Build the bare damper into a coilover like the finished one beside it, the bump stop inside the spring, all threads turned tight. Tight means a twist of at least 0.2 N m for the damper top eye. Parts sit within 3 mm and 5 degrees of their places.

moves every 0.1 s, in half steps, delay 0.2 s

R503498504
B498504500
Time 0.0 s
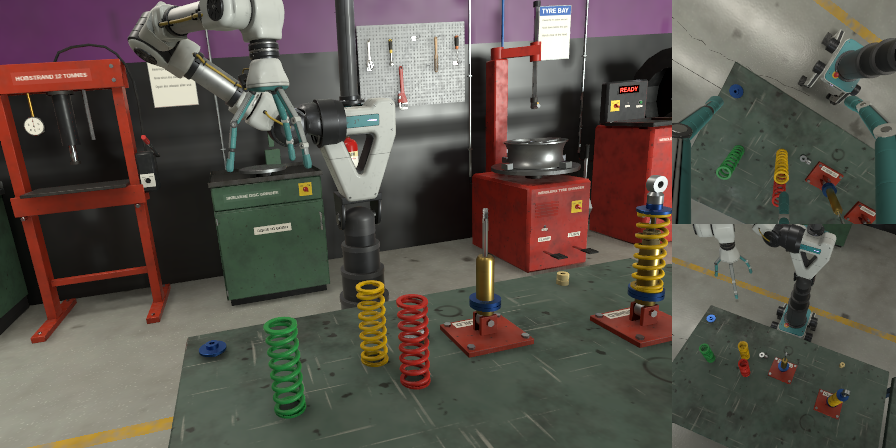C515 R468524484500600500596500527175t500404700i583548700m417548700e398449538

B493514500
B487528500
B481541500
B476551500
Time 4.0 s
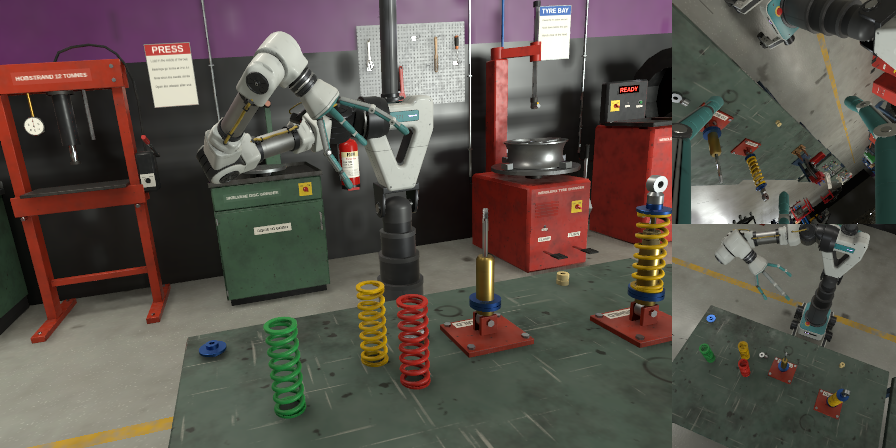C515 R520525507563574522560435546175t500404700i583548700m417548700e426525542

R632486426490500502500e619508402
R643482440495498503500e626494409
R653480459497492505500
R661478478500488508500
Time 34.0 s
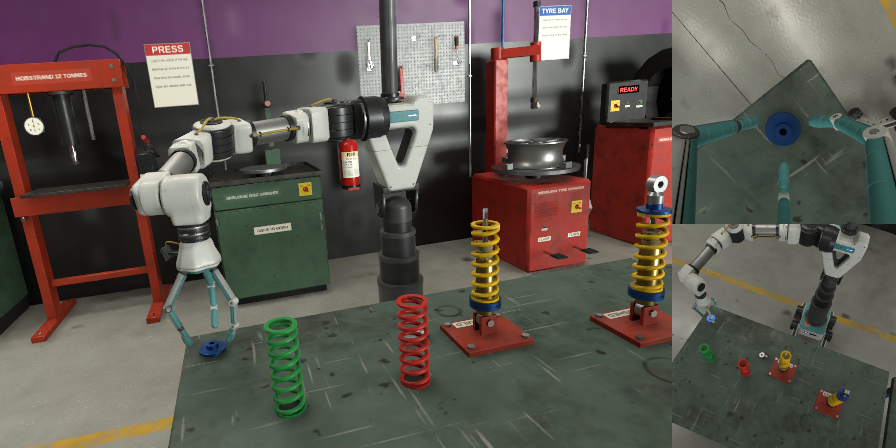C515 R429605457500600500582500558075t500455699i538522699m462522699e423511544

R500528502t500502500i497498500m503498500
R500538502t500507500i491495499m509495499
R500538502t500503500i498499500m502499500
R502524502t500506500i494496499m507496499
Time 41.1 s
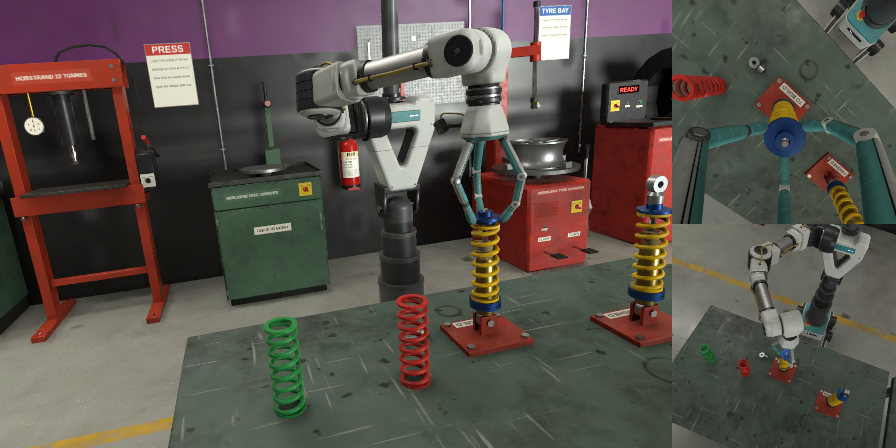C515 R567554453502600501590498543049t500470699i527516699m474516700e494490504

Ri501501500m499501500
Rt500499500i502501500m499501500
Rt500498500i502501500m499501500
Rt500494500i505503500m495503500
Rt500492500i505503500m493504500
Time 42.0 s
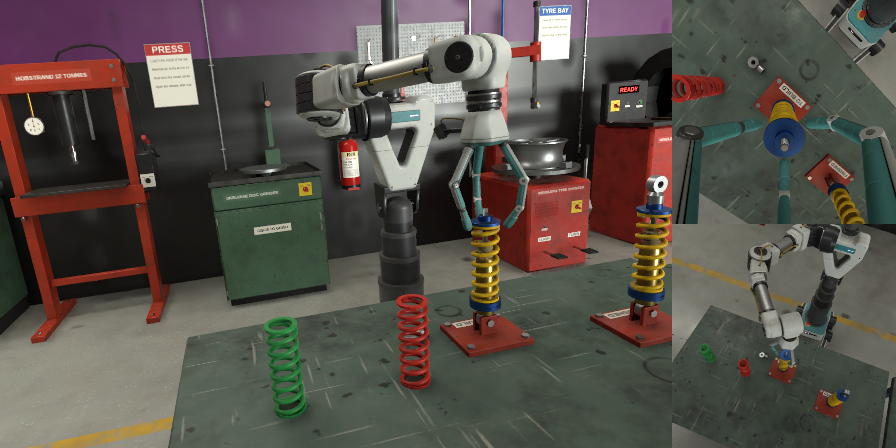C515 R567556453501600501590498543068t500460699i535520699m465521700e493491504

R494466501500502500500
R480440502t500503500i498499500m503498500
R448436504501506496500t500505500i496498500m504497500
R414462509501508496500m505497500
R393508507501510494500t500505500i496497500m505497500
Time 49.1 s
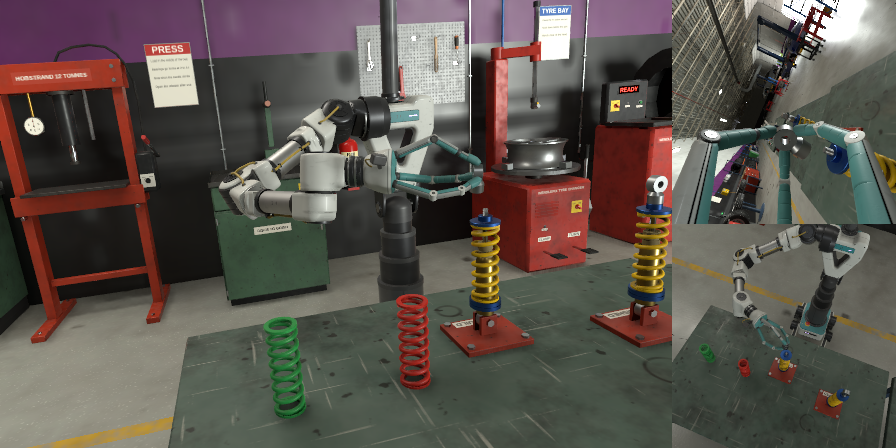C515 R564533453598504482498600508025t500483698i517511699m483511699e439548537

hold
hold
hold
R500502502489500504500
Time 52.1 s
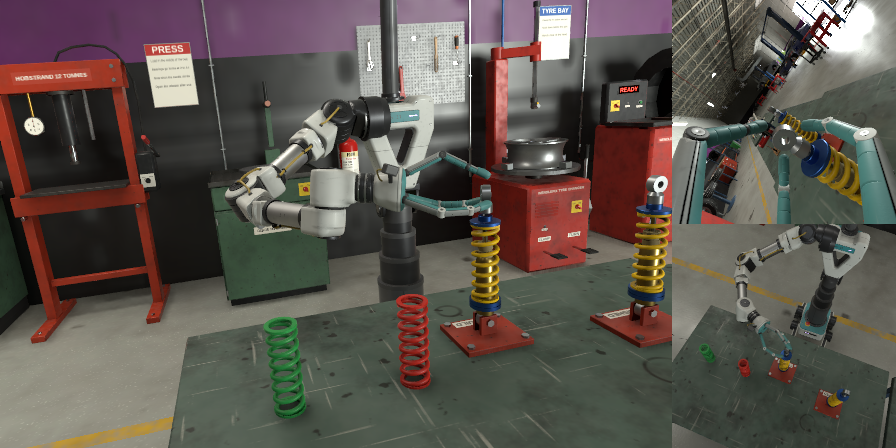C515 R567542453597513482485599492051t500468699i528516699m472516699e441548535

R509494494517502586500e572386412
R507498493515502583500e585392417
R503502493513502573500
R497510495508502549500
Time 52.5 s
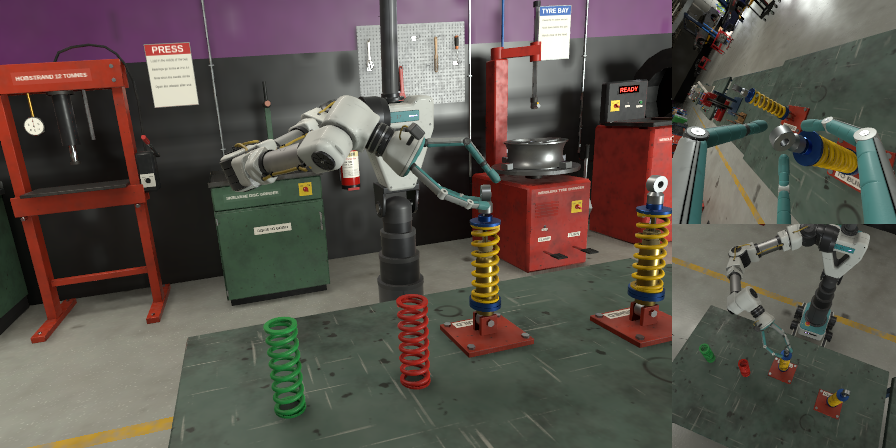C515 R567544453581557486442582500051t500468699i528516699m472516699e446526522

R491516496
R481514496
R474506493
R467500490
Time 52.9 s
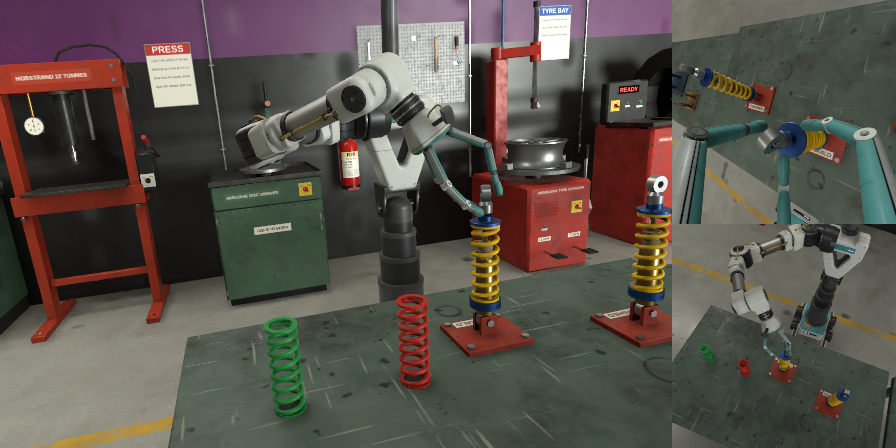C515 R565547451557581489419558505051t500468699i528516699m472516699e458515513

R462500491t500503500
R462498506t500505500
R468498523t500505500
R483498538t500505499
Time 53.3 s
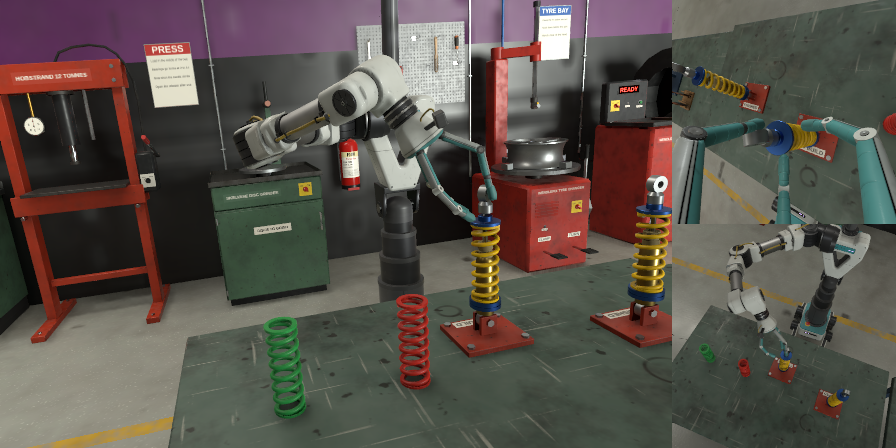C515 R560548449557582489418558505054t500464700i528516699m472516699e455515514

R499498547
R518498547
R531498541
R540498525t500498501
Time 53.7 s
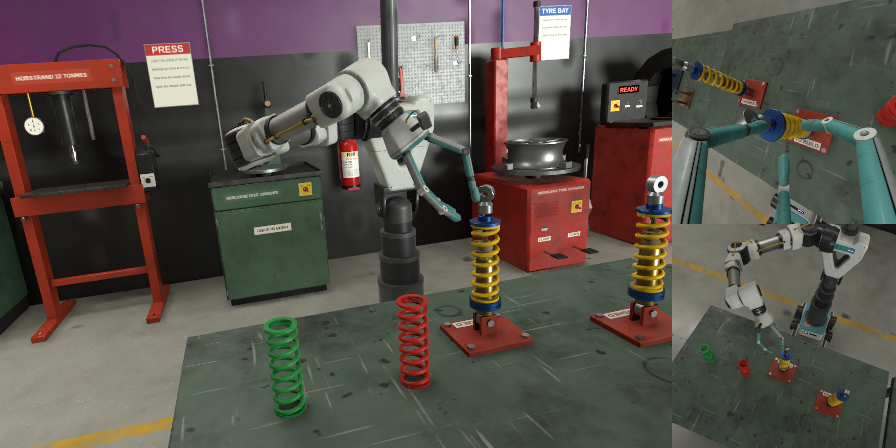C515 R556548453557581489419558505050t500470699i528516699m472516699e450516517

R542498508t500496501
R536498489t500495501
R527498474t500495501
R509498462t500495501
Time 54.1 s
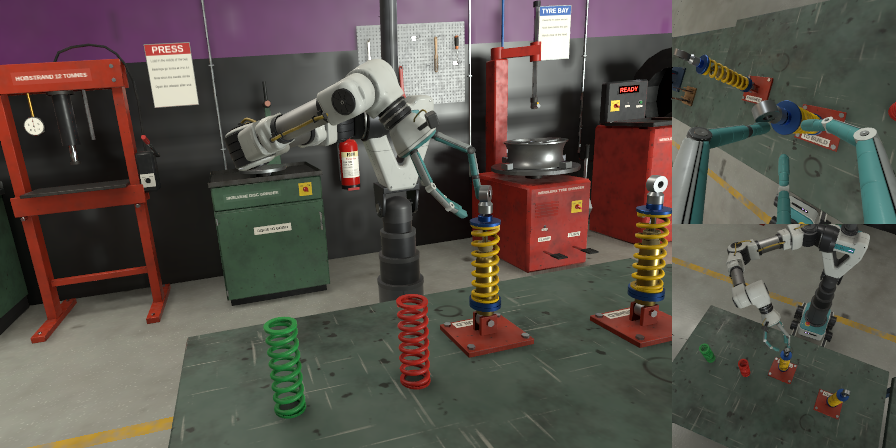C515 R561549458557581489419558505049t500472699i528516699m472516699e451516517

R494498458t500495501
R476498460
R463496471
R457498488t500504499
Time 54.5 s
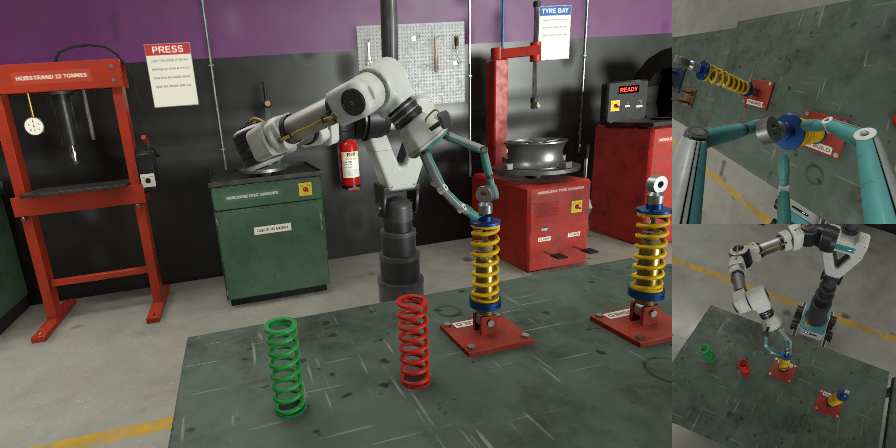C515 R564549454557581489419558505052t500467700i528516699m472516699e456516514

R459498508t500506499
R471498528t500507499
R484498542t500507499
R506498548t500505499
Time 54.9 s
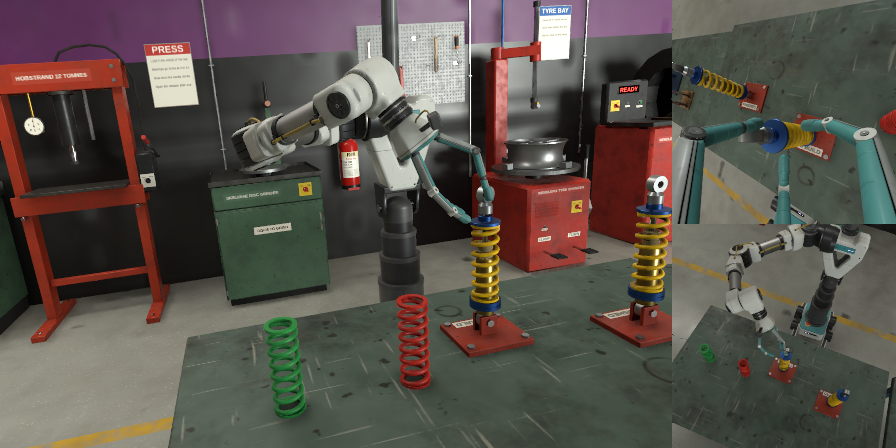C515 R558549449557581489419558505055t500463700i528516699m472516699e454516515

R522498549t500503499
R536498538
R541498520t500498501
R538498498t500496501e523494485
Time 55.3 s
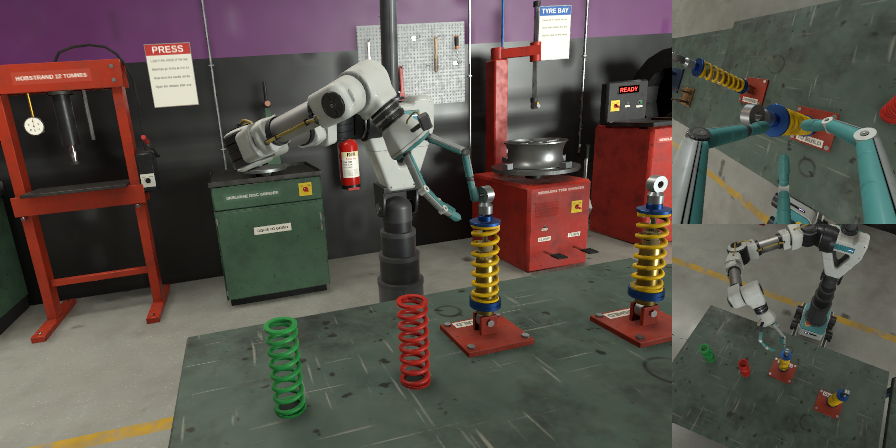C515 R557549456557581489419558505049t500471699i528516699m472516699e450516518

R533498481t500495501
R519498472t500495501
R509498472t500494501
hold
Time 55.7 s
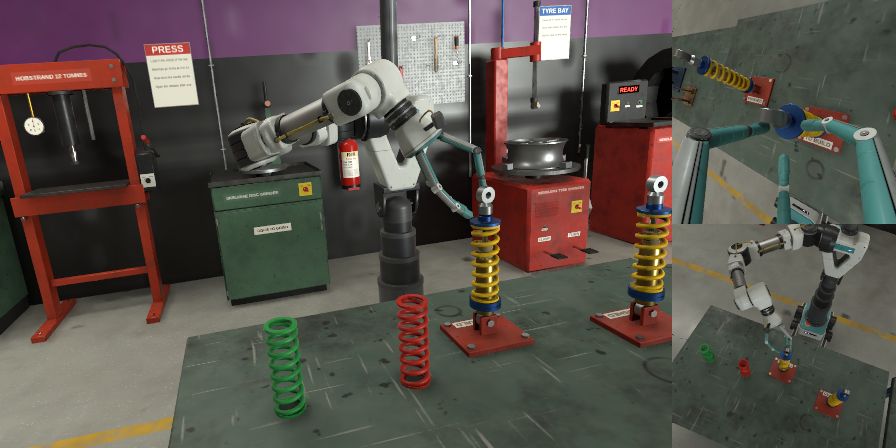C515 R563549458557581489419558505049t500472699i528516699m472516699e453515516

R498496490
hold
Rt500501500
Rt500502500
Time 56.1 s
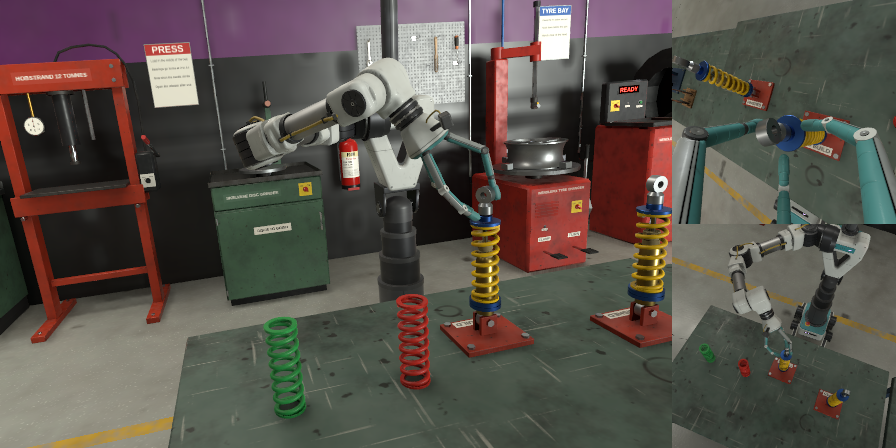C515 R565549454557581489419558505054t500465700i528516699m472516699e456515514

R498498498t500503500
R494498491
R489498484t500504499
R475498478
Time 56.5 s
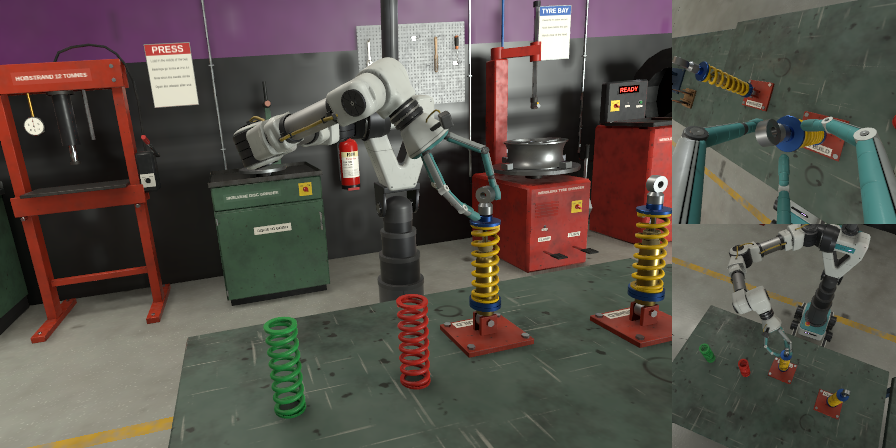C515 R565549453557581489419558505054t500464700i528516699m472516699e456515514

R465498479t500505499
R457498490t500506499
R458498506t500508499
R469498527t500507499
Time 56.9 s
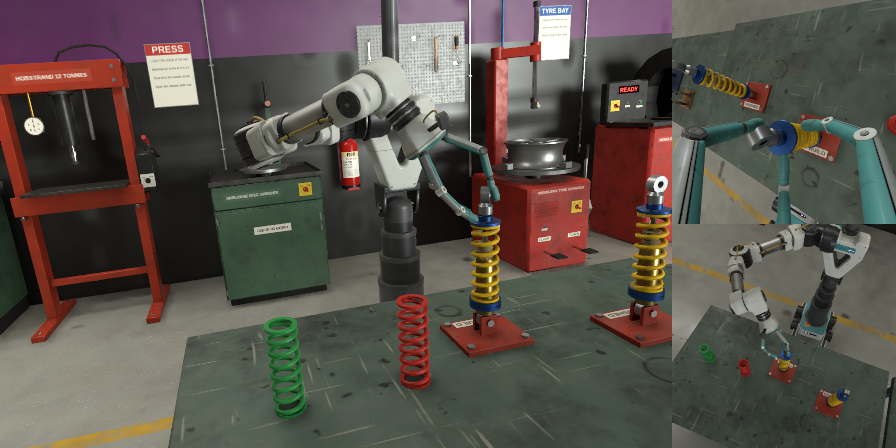C515 R562549450557581489418558505054t500463700i528516699m472516699e456515514

R484498542
R506498548t500501500
R522498549t500500499
R536498536t500498500
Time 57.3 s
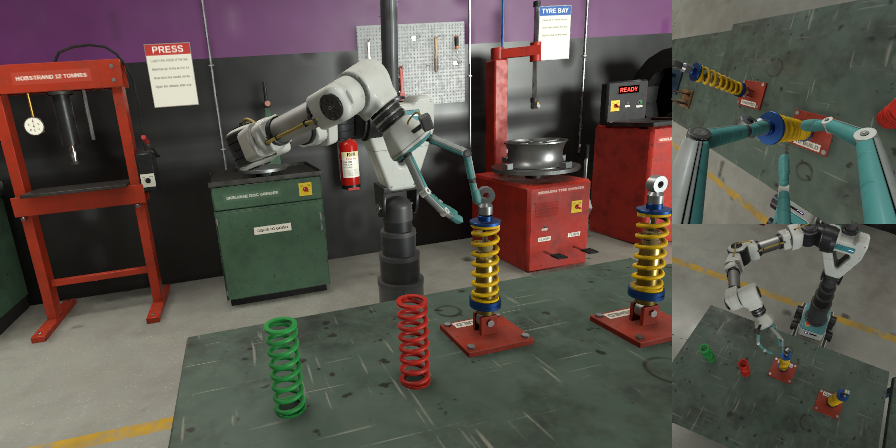C515 R556549452557581489419558505050t500471699i528516699m472516699e451516517

R543498520t500496500
R540498498t500494501
R533498481t500493501
R515498464t500493502
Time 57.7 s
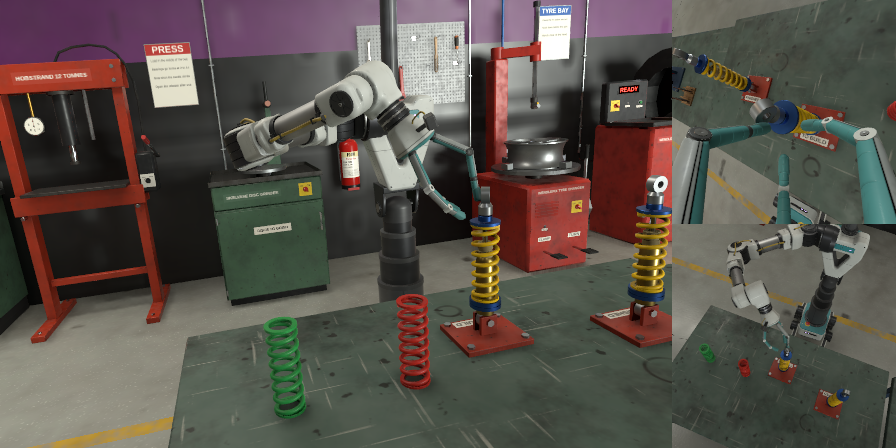C515 R560549458557581489419558505048t500473698i528516699m472516699e451516517

R499498457
R481498459t500496501
R467498466
R458498482t500503500
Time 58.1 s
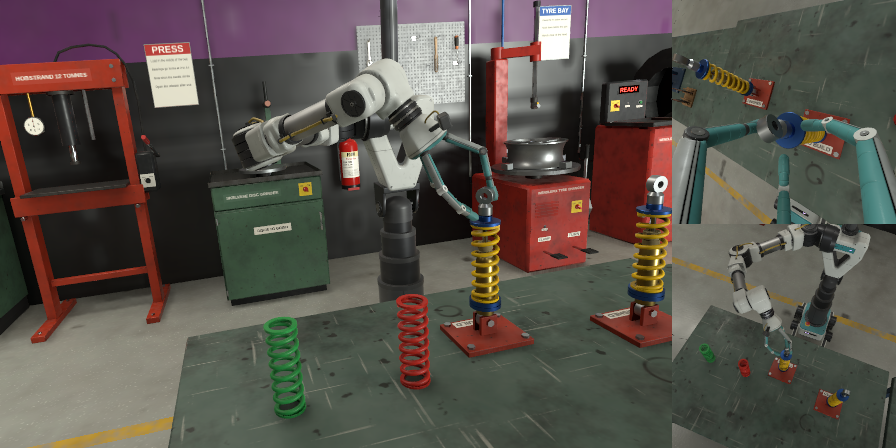C515 R564549455557581489419558505052t500467700i528516699m472516699e456516514

R455500501t500506499
R466500523t500507499
R480500541t500508499
R502498549t500506499
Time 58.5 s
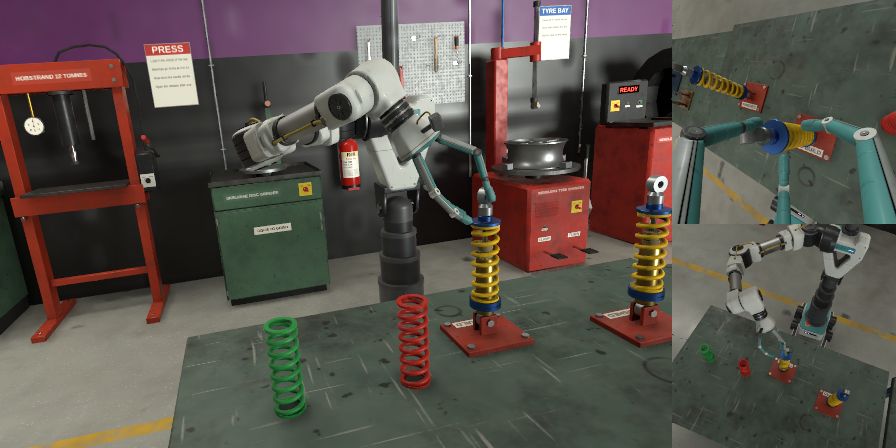C515 R559549449557581489419558505056t500462701i528516699m472516699e454516515

R518498549
R534498538
R542498524
R541498500t500497501
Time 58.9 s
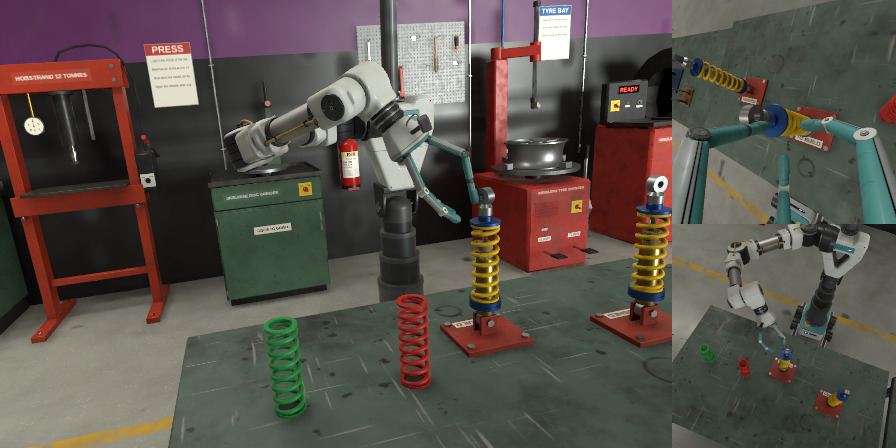C515 R557550456557581489419558505049t500471699i528516699m472516699e450516518

R535498483t500495501
R521498471t500494501
R511496471501500504500t500494501
R512494479505500524500t500495501
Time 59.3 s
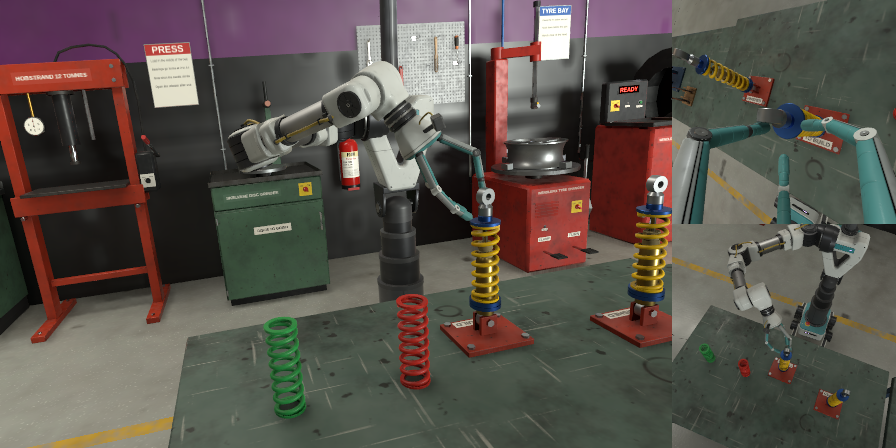C515 R563550457557581489419558505049t500472699i528516699m472516699e453517516

R520492488508500547500t500502500i498498500m502499500
R529490494511502565500t500501500i496497500m504498500
R532488498513502573500
R531488500512502569500t500499500i496498500m504498500
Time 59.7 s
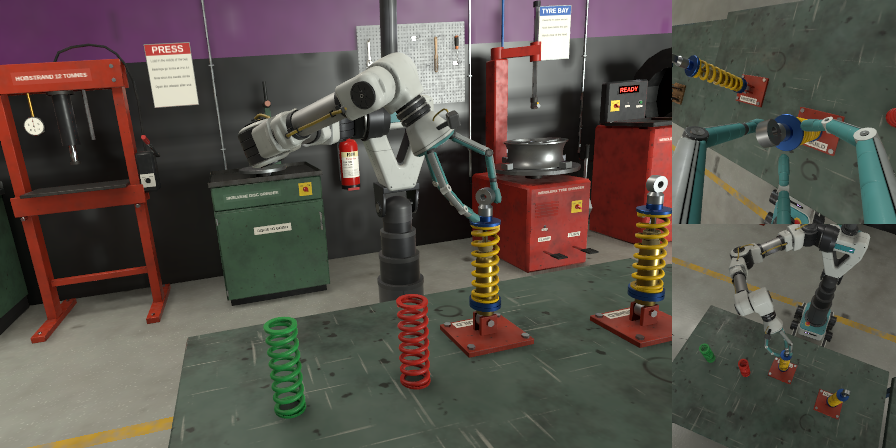C515 R565550453548587492413548506052t500466700i528516699m472516699e463512510

R525490501510500561500i496498500m504498500
R515494503506500542500i496498500m504498500
R507494503i496498500m504497500
Ri496498500m504497500
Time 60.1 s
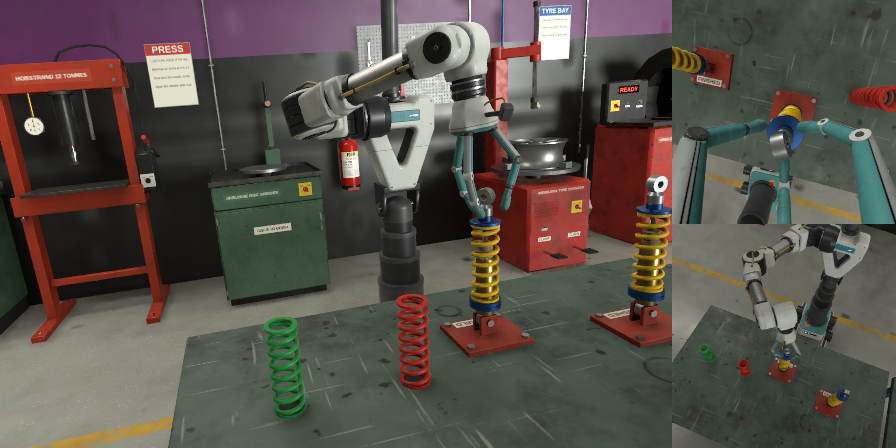C515 R568550453509600499401509508044t500467700i523513699m477513699e490498503

Ri496498500m504498500
Ri496498500m504498500
Ri496498500m504498500
Ri496498500m504498500
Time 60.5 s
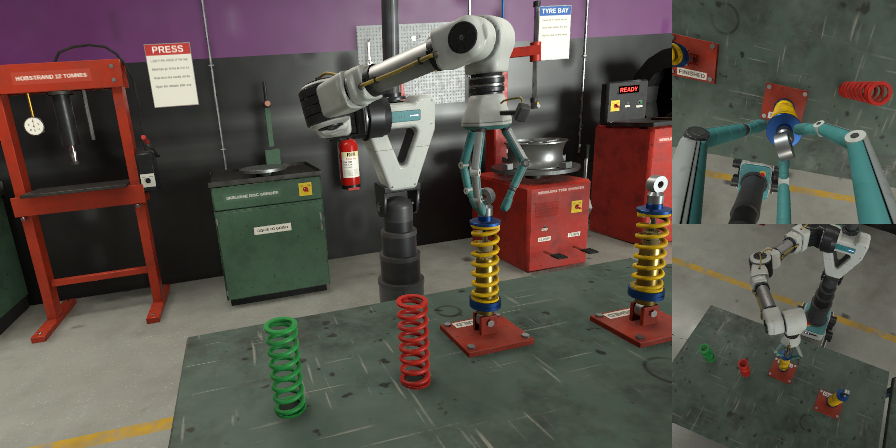C515 R568549453500600500400500508036t500467700i518510699m482510699e496496503

Ri496498500m500499500
Rt500504499i496498499m504498499
Rt500511497i488493495m512493495
Rt500518495i480488491m521488491
R503498504t500518494i475486488m526485488
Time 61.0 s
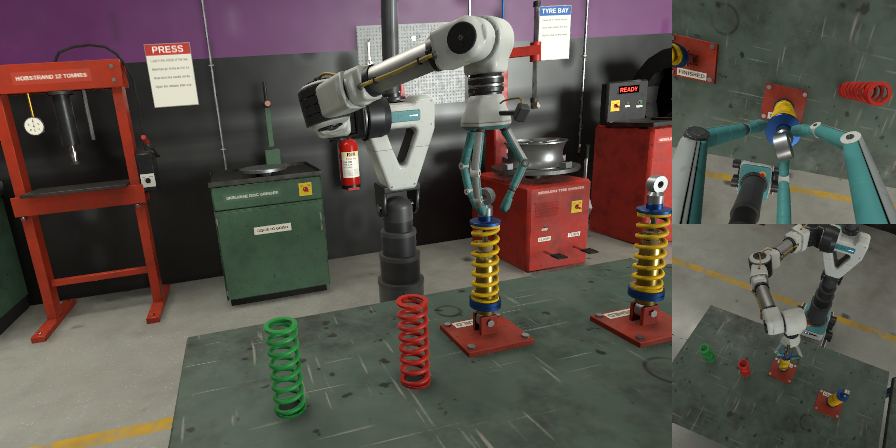C515 R568549453500600500400500508032t500467700i515509700m485509700e496496503

Rt500511497
hold
hold
R505496505500544498500
R505496505500588498500m526488489
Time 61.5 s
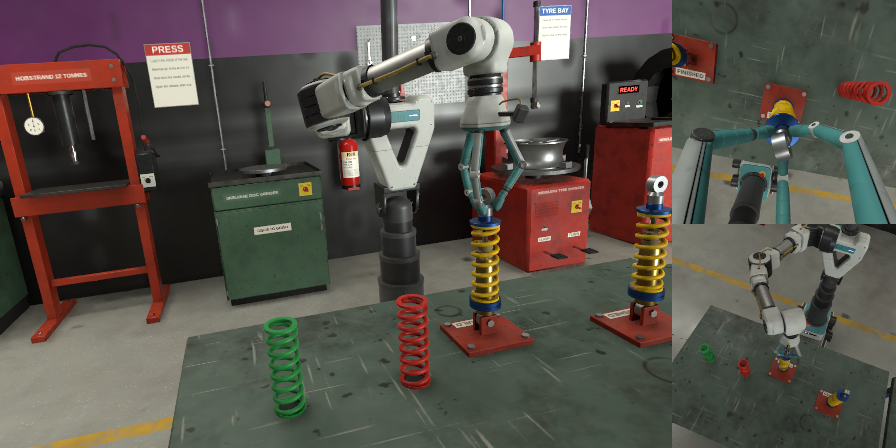C515 R567550453500600500400500508019t500481696i513506698m486506698e496496503

R505496503500622498500i475489489m525487489
R507496503500626500500i474490490e500494502
R506496501500612500500i473491490
R506496501498594500500i473491489m523486489
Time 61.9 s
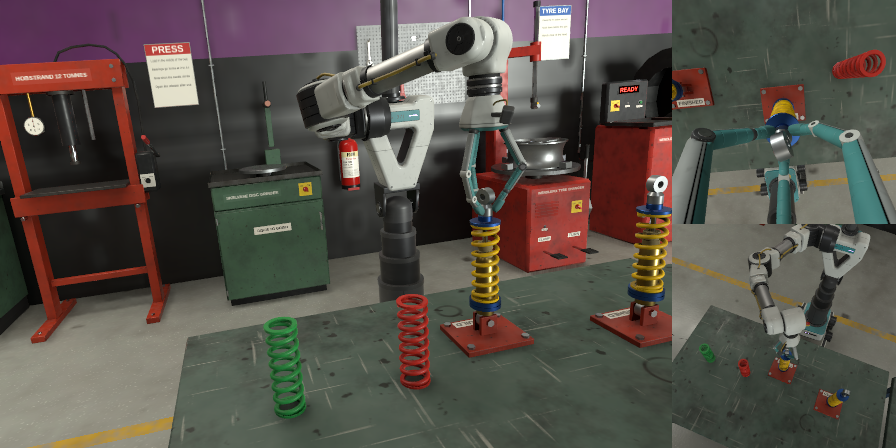C515 R567550453500600500412500547019t500481696i514504698m487507698e496496503

R504496501498580500500i473491489
R504496501498576500500
R504496499500574498500m523485489
R504496499500574498500i472493489
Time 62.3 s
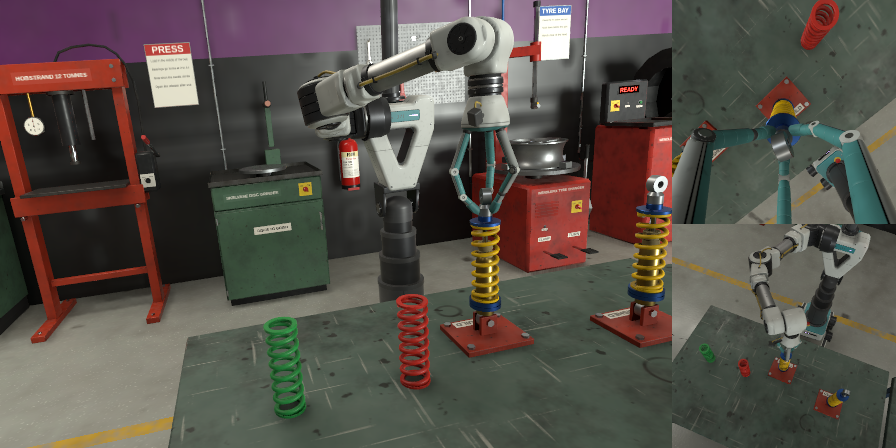C515 R567550453499600500454500589019t500482696i514505699m487508698e496495503

R502494500500574498500i470495489m521482490
R502494500500574500500i470497489m520480490
R502494502498574500500i469498489m519479489
R504496499498570500500i470499489m520479489
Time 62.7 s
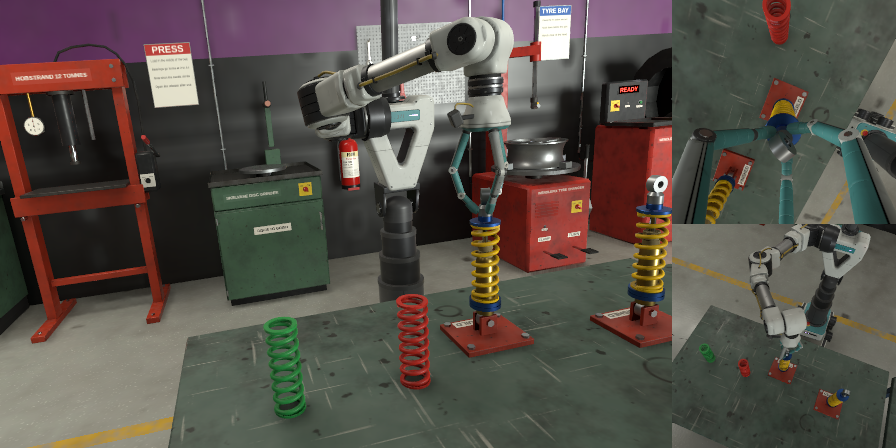C515 R567550453500600500496500600019t500482696i515502698m489510698e496495503

R504496499498550498500i470499489
R502494500500528498500m520480489
hold
hold
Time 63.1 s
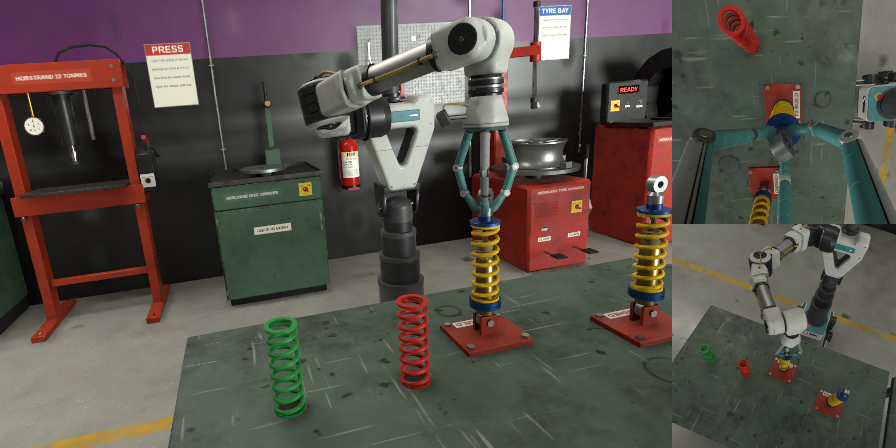C515 R568550453499600500535500594019t500482696i514504698m488508698e496495503

Ri471497489
R504494499498502500500t500510497i467495487m527479486
R504494499498510500500t500513496i464494485m530477484
R504494499498518500500t500513495i463494484m531476483
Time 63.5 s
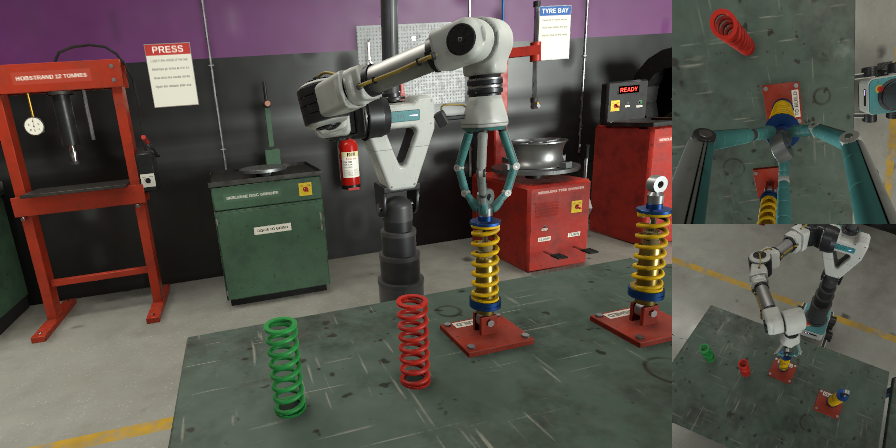C515 R567550454500600501539499592019t500482696i513505698m486507699e496495503

R504494497498526500500
R504494497498528500500t500513495
R504494497498528500500i462495484m529476484
R502494500498528498500
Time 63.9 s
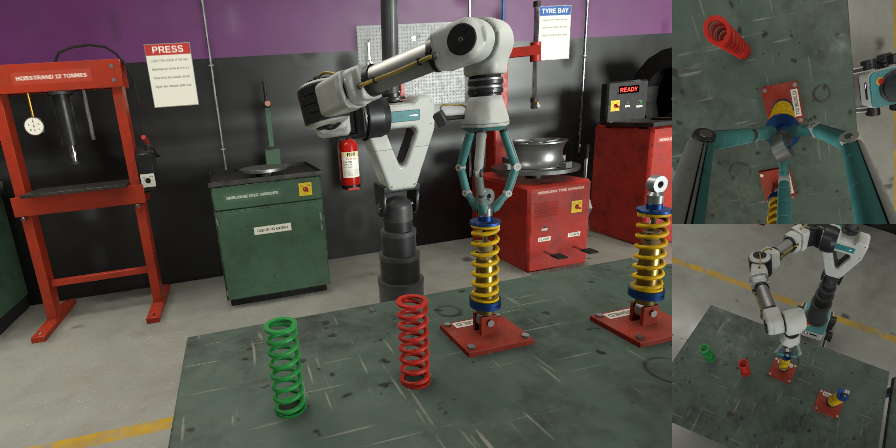C515 R567550454500600500549500587018t500482696i513505698m487508698e496495503

R502494500498530498500i462496484m529475484
R502494500500530500500
R504494497500530500500
R502494498500530500500i461496484m529473483
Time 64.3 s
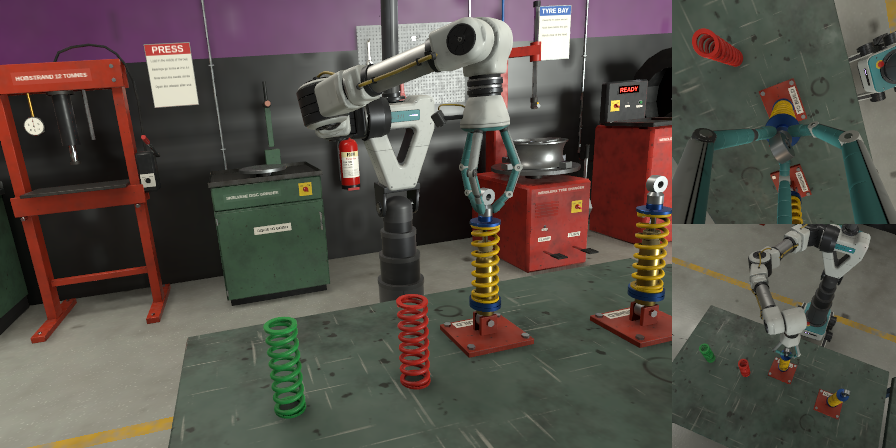C515 R567550454500600500562500578018t500482696i513505698m487509698e495495503

R496494499498530500500t500516495i489477491m524476485
R494494501498530500500
R494494501498528500500
R492494500500530500500t500518494i492478492m524481486
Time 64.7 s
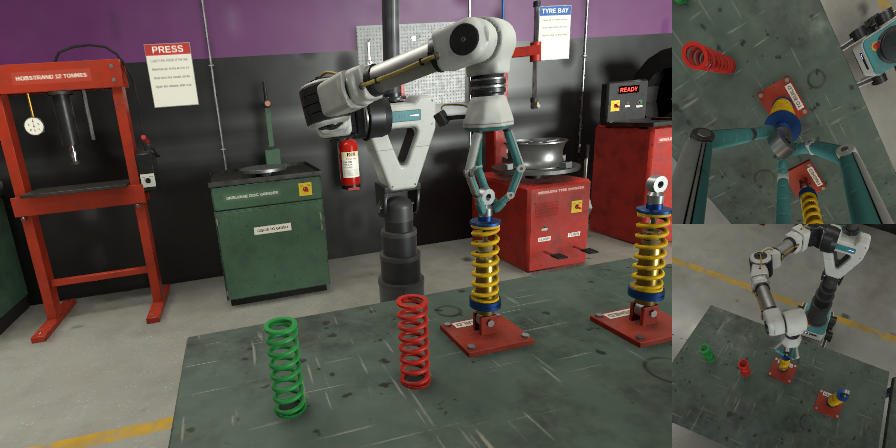C515 R569550453500600500574500567018t500480696i490512692m490504697e496495503

R493494504500528500500t500522493i490480492m531488486
R491494504500528502500
R491494506500520502500i488479492m531489487
Ri488479491m532487486
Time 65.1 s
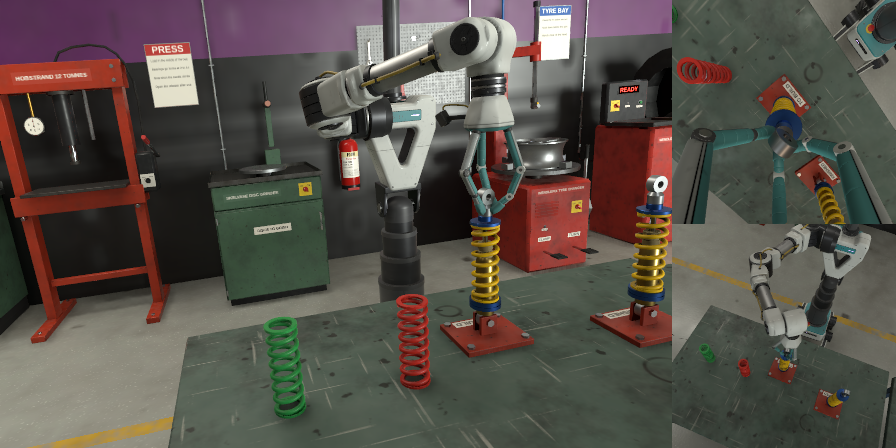C515 R569550452500600499584500554015t500482696i490508692m489498697e496495503

hold
R491494508
hold
Rt500515495i488487493m525491490
Rt500505498i497494498m509497497
Rt500499500i501500500m499500500
Rt500498500
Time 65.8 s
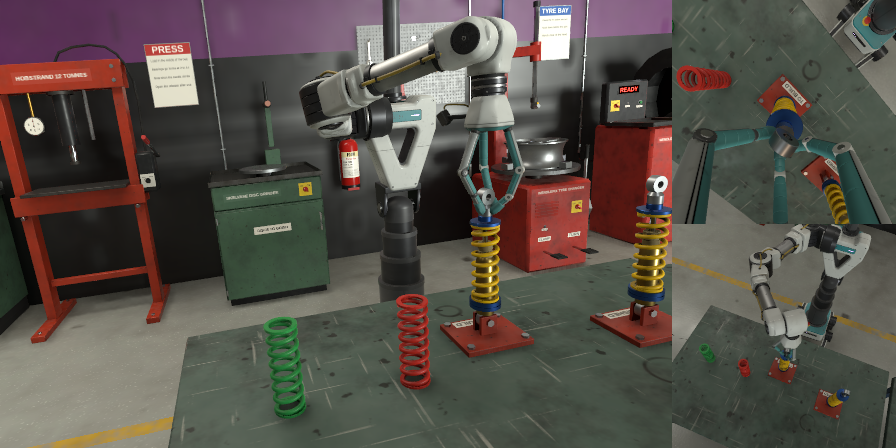C515 R569550452500600499588500548014t500483696i491508693m490499698e496495503

Rt500498500i503499500m500500499
Rt500498500i504498500m501500499
Rt500495501i511500502m498503499
Rt500493502i522505505m494508500
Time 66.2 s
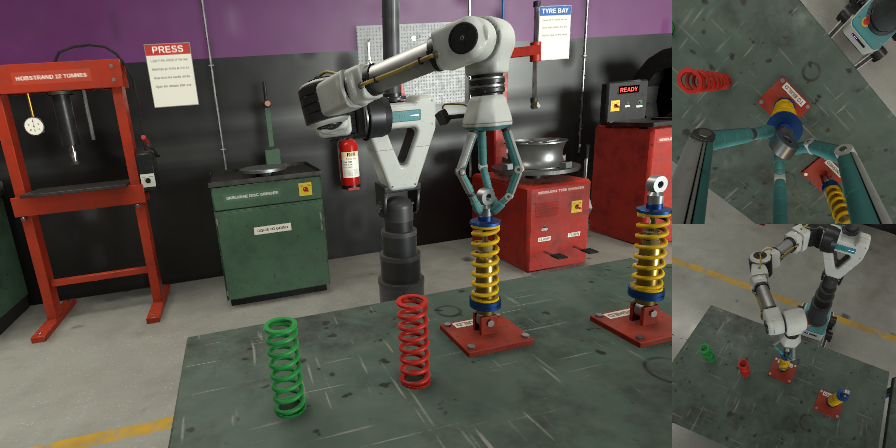C515 R568550453500600499588500548021t500480696i490512693m485501699e496495503

Ri530508506m493510500
Rt500498502i537500507m496507501
R501498504500494500500t500501501i525496503
R503498504500462500500t500502501i504494501
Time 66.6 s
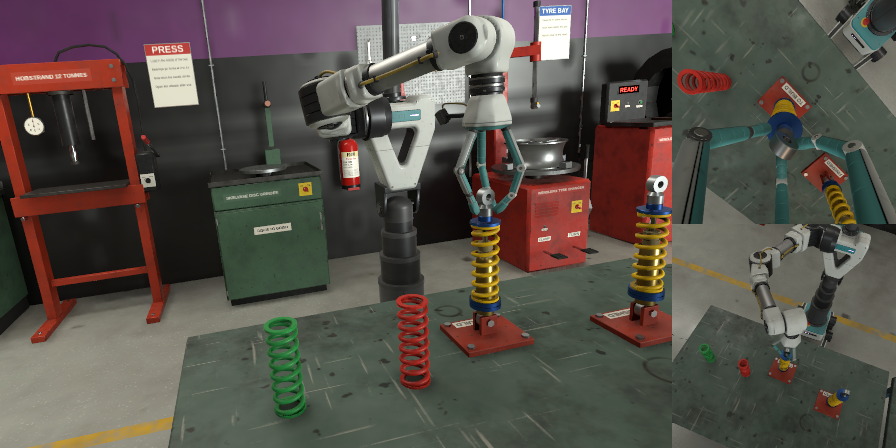C515 R568549453500600500588500548032t500474698i508518697m480509699e496495503

R503496504500426500500t500503501i493497500
R503496504500398500500
R503496504500396500500t500501500
R503498504500424500500i498500500
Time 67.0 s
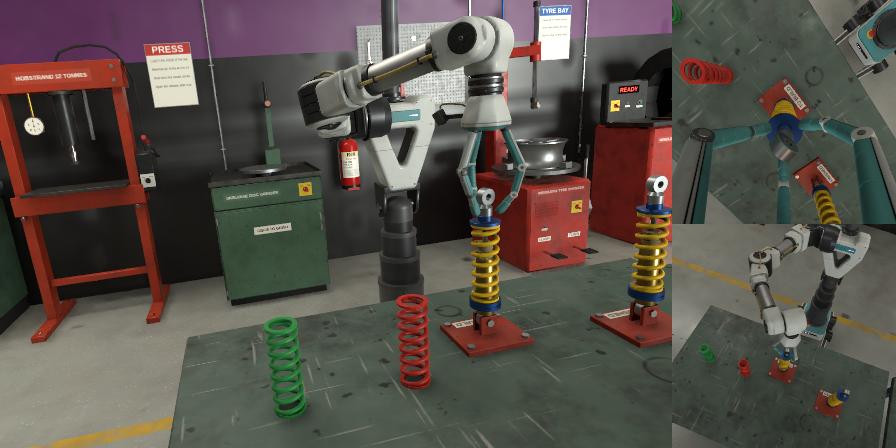C515 R568549453500600500577500563039t500475699i525513700m479512699e496495503

hold
R500498502
Rt500503500i497498500m502499500
Rt500505500i495497500m504498500
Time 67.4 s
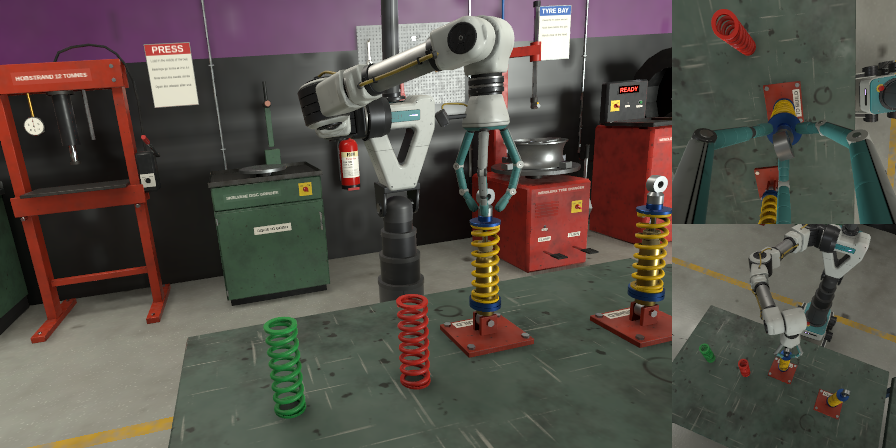C515 R568549453500600500540500592035t500476700i521512700m479512699e496495503

Rt500505500
Rt500505500i495497500m504498500
Rt500505500i495497500m504498500
Rt500501500i499499500
